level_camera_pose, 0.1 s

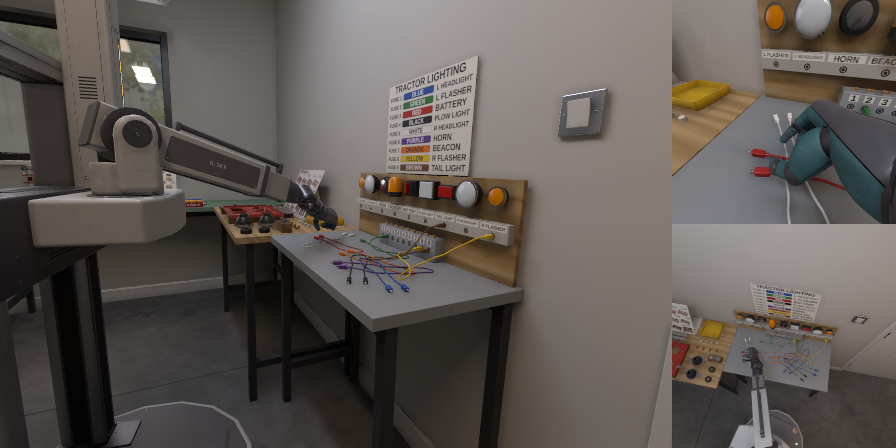R -46 239 1325, -18 78 60, 91 -10 41, 11, tips 15 27 122, 15 68 123, 7 36 86, -9 31 78, -19 33 70. Base. Camera 1074, 0 17 99, 100 -2 0
R489560581482578560591490541011t500500500i500500500m500500500r500500500l500500500 B500500500

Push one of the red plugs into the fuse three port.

R487562582478578559588490547010i500501500m500501499r500499499l500500501
